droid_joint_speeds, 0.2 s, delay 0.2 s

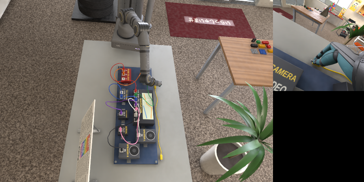R joints -30 65 -12 69 -121 -67 83, 439 292 25, -34 -2 -94, -6 100 0, 0, tips 12 32 105, 14 40 105, 5 37 62. Torso joints 581. Base. Camera 1234 108 1184, -52 3 -85, -11 99 11

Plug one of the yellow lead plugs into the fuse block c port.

[-0.13, -0.18, 0.06, 0.35, 0.09, 0.19, -0.08, 1.00, 0.000, 0.000, 0.000, 0.000, 0.000, 0.000, 0.000, 0.000, -0.013, 0.000, 0.000, 0.000, 0.00]
